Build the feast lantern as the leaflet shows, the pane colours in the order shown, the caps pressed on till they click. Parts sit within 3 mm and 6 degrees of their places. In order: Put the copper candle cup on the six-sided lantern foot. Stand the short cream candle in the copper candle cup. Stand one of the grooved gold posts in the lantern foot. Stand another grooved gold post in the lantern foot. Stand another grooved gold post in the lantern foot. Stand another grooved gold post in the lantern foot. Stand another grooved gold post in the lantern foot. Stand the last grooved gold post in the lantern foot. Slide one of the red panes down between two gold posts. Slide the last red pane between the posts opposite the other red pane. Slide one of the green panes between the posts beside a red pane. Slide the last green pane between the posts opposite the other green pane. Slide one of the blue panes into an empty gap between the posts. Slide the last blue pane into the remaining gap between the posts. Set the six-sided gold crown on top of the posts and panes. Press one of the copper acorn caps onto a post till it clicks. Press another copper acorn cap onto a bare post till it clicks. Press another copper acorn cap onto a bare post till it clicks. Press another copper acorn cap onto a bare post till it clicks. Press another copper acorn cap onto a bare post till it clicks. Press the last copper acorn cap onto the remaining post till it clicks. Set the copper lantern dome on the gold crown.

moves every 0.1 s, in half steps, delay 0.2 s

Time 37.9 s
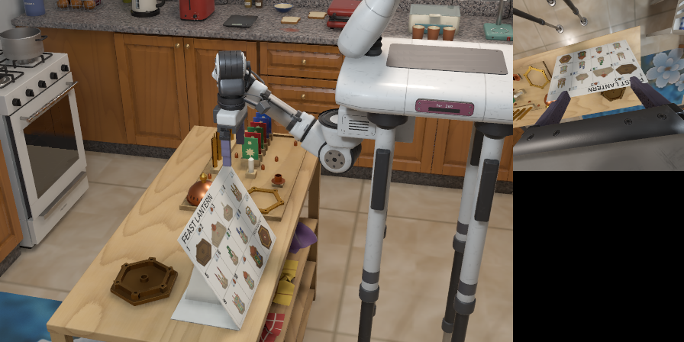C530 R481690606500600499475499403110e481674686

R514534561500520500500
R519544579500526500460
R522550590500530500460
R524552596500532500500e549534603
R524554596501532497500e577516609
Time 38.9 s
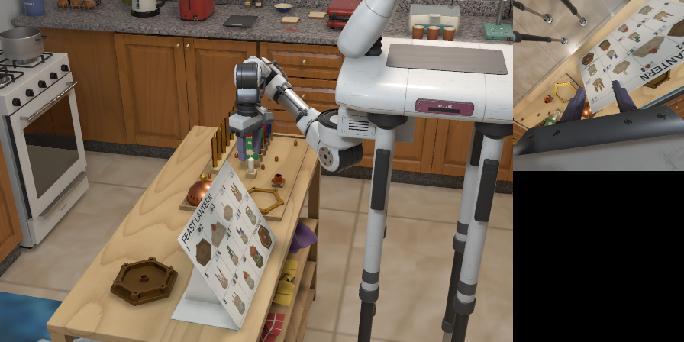C530 R490712645499600499435499424050e505685729

R523552594501532497500e634520558
R523552594500532500500e639524545
R523552594500532500500e645522532
R523552594500532500500e641524518
R523552594502532499500e638518504
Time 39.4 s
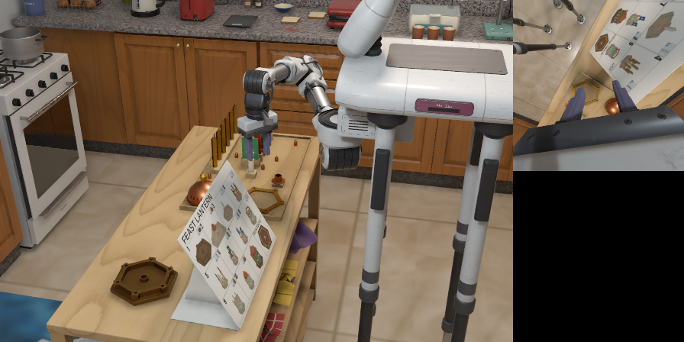C530 R496727671500600499415500447050e540692747

R523554592502532499500e631516494
R521552593500532500500e614528488
R522552595501532502500
R522552595503532501500
R522552595502532499500
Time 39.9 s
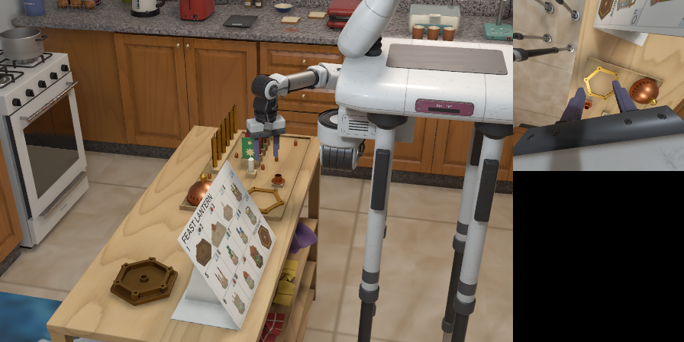C530 R502742696500600499403500474050e576698748

R521554593502530499500
R520558591500530500500
R517560590501530502500
R518566586503530501500
R515572578502526499500
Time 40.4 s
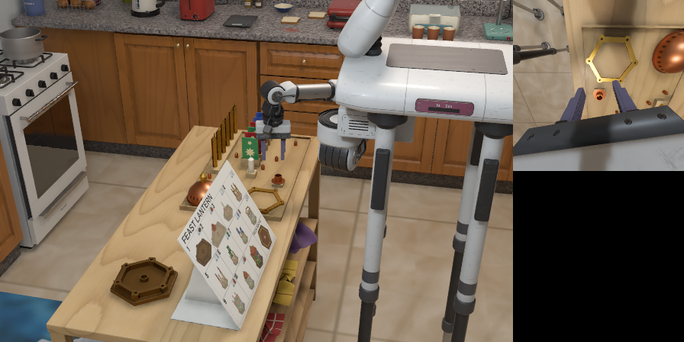C530 R509757722500600499400500503050e596712743

R511578565502522499500
R509576548502516499500
R505562528501510502500
R499542513
R498522505
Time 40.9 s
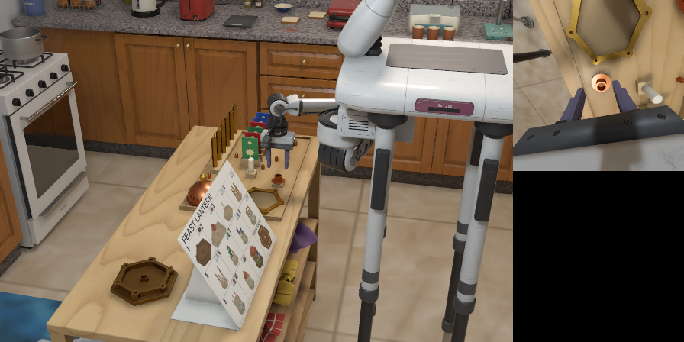C530 R513777741500600499403500525050e604722739

R498508501502500499500
hold
hold
hold
hold
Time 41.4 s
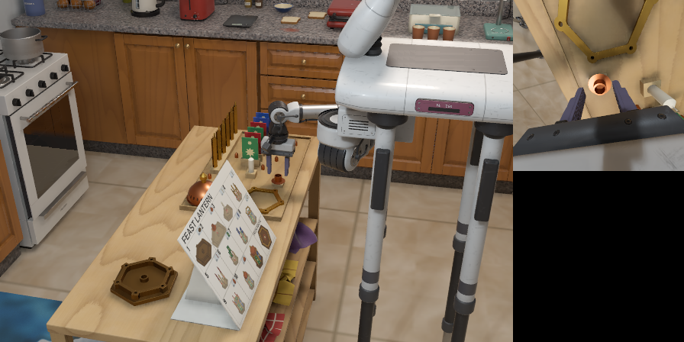C530 R513783743500600500404500527050e604725738

hold
R501512508
R502524514
R503534512499500498500
R502534506
R500522500
hold
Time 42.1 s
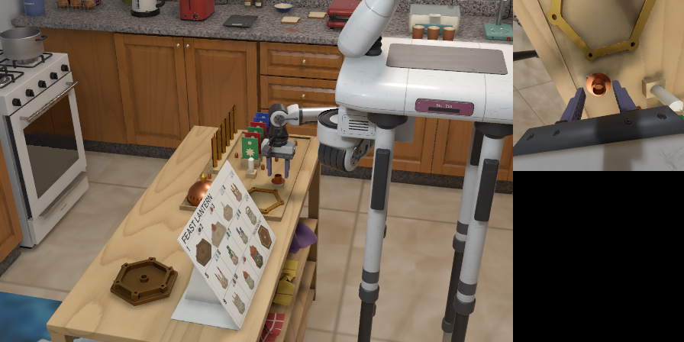C530 R514787745500600500404500527050e604727738

hold
R500500500500500500460
R500500500500500500460
R500500500500500500460
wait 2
R500500500500500500464
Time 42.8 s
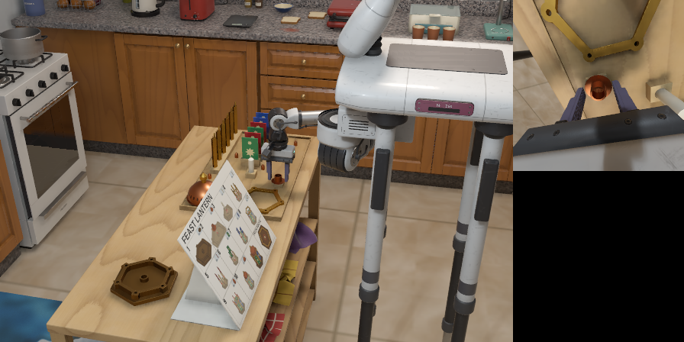C530 R514790745501600500404501527043e604728738

hold
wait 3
R500484500
R500464500
R497438497
R491418493
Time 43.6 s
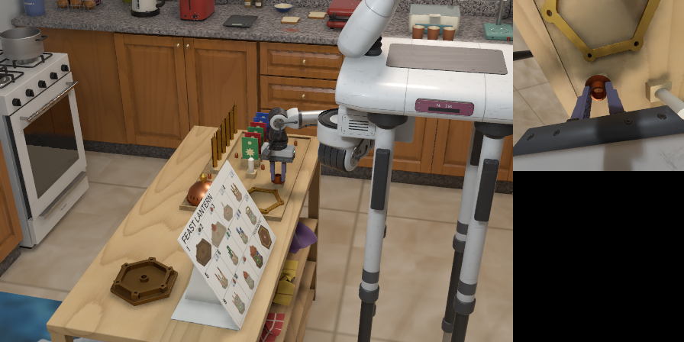C530 R514789745501600500404501527026e604727738

R475410480
R456416466
R438430454e432468534
R428446445e417470536
R421464439500500500500e406470534
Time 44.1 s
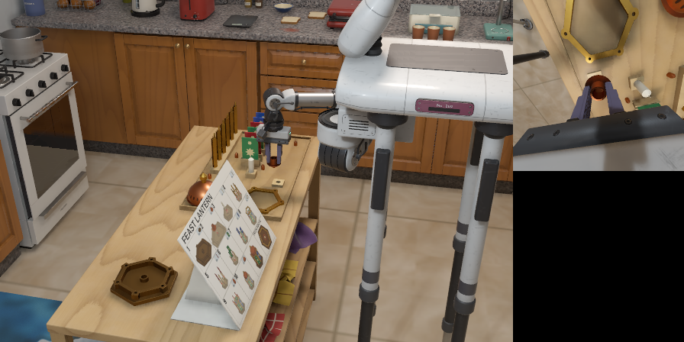C530 R508768741500600500404500527026e598716742

R416474437e400470530
R413484436e391480525
R413488436
R415490435
R414490433
